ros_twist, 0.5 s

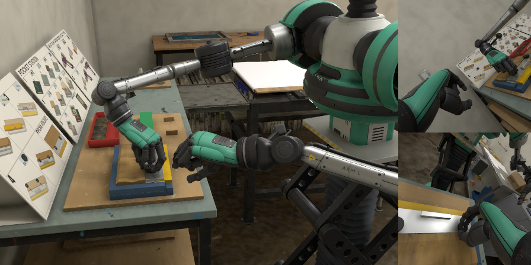R 531 -95 68, 0 0 -100, -84 55 -1, 19, tips 15 31 123, 23 64 125, 6 65 125, -10 40 64, -21 39 58. L 484 144 173, 53 -36 -77, -64 43 -64, 13, tips 15 -27 125, 15 -67 125, 7 -43 74, -10 -41 65, -21 -39 59. Base. Camera 624 832 559, -22 -89 -40, -97 25 -1

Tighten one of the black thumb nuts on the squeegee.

right_twist: {linear: {x: -0.003, y: -0.003, z: 0.000}, angular: {x: 0.01, y: 0.01, z: -1.33}}
right_gripper: {position: 0.002}
right_thumb: {thumb_x: -0.004, thumb_y: -0.035, thumb_z: 0.022}
right_index: {index_x: 0.004, index_y: 0.019, index_z: 0.009}
right_middle: {middle_x: 0.000, middle_y: 0.017, middle_z: 0.010}
right_ring: {ring_x: 0.001, ring_y: 0.000, ring_z: -0.004}
right_little: {little_x: 0.001, little_y: 0.001, little_z: -0.004}
left_twist: {linear: {x: 0.000, y: 0.000, z: 0.000}, angular: {x: 0.00, y: 0.00, z: 0.00}}
left_gripper: {position: 0.013}
left_thumb: {thumb_x: 0.000, thumb_y: 0.000, thumb_z: 0.000}
left_index: {index_x: 0.000, index_y: 0.000, index_z: 0.000}
left_middle: {middle_x: 0.000, middle_y: 0.000, middle_z: 0.000}
left_ring: {ring_x: 0.000, ring_y: 0.000, ring_z: 0.000}
left_little: {little_x: 0.000, little_y: 0.000, little_z: 0.000}
cmd_vel: {linear: {x: 0.000, y: 0.000}, angular: {z: 0.000}}
